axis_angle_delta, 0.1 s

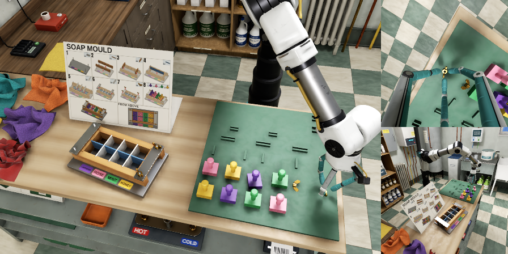R 541 -476 43, 0 0 -100, -84 -54 0, 24, tips 0 -18 200, 16 9 200, -16 9 200. Base. Camera 622 -1063 914, -49 42 -76, 70 71 -6

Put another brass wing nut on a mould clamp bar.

position: 0.0 -0.2 -1.0; rotation: 0.00 0.01 1.00 13.1; gripper: 2.5; thumb: 0.0 0.0 0.0; index: 0.0 0.0 0.0; middle: 0.0 0.0 0.0
base: 0.0 0.0 0.0
